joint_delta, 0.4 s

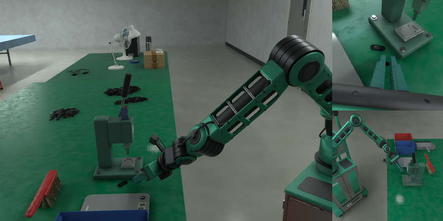R joints -83 50 -29 100 22 8 -123, 773 484 34, 76 5 -65, 7 -100 0, 11. Camera 23 1094 629, 66 -67 -33, -72 -70 -2

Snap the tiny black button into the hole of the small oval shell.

R502501499498498497499499
